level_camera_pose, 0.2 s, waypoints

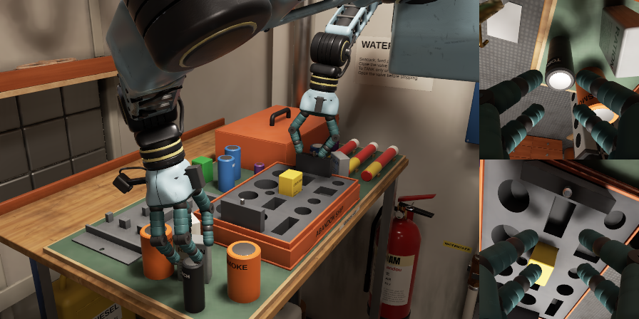R 160 340 962, -14 99 -8, 97 12 -23, 35, tips 19 -26 131, 19 25 131, -19 25 131, -19 -25 131. L -74 358 579, 23 97 -7, 30 0 96, 28, tips 19 22 131, 19 -22 131, -19 -22 131, -19 22 131. Base. Camera 1382, 0 36 93, 100 1 0
R540585491486599492597512477035t500500500i500500500m500500500r500500500 L481589395523597493530500596028t500500500i500500500m500500500r500500500 B500500500

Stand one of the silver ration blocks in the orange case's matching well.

R550585501492598484600507496037t500499500i500501500m500501500r500499500 L482590395523597493530500596029t500501500i500499499m500499499r500501500
